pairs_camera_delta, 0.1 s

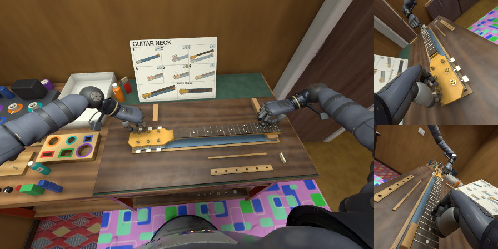R 326 4 692, -32 65 69, -94 -15 -30, 0, tips 21 44 80, 17 49 125, 6 43 75, -10 40 66, -22 39 60. L -207 27 684, -1 59 81, -99 11 -9, 9, tips 15 -30 124, 15 -64 125, 7 -44 73, -10 -40 65, -22 -39 58. Base. Head -9 54. Camera 1493, 0 -59 -81

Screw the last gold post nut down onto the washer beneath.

R: position x=+0 y=+1 z=+2 rotation rx=-0.1 ry=+0.1 rz=-0.1 grip=+1 thumb thumb_x=+0 thumb_y=+0 thumb_z=+0 index index_x=-1 index_y=+5 index_z=+1 middle middle_x=+0 middle_y=+0 middle_z=+0 ring ring_x=+0 ring_y=+0 ring_z=+0 little little_x=-1 little_y=+0 little_z=+0 | L: position x=+0 y=+0 z=+2 rotation rx=+0.5 ry=-11.2 rz=-15.4 grip=+1 thumb thumb_x=+0 thumb_y=+0 thumb_z=+0 index index_x=+0 index_y=-1 index_z=+0 middle middle_x=+0 middle_y=+0 middle_z=+0 ring ring_x=+0 ring_y=+0 ring_z=-1 little little_x=+0 little_y=+0 little_z=-1 | base forward=+0 left=+0 turn_left=+0.0
